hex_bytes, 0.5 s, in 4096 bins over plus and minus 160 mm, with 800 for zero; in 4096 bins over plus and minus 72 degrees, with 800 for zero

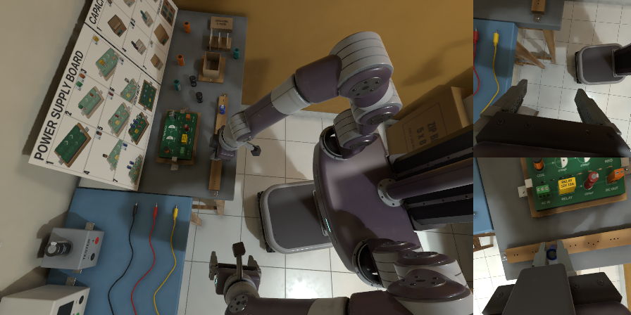R -26 721 269, -34 94 3, 7 0 100, 21. L 30 681 -59, -8 93 35, 99 13 -11, 94. Base. Camera 772, 6 94 33, 100 -6 0

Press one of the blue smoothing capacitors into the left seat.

C909237CB800800800FEE801800800800800800000800800800
